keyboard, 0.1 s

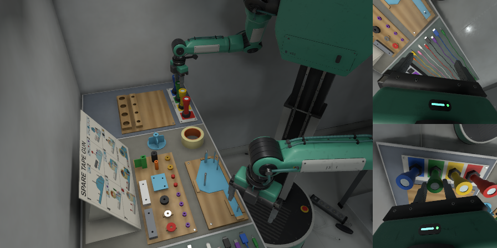R -33 814 1276, 0 100 1, 53 1 -85, 41. L 186 676 423, 0 100 0, 82 0 -57, 110. Base. Camera 929, 1 66 75, 100 -1 0

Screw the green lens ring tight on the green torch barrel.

R> e12 x6
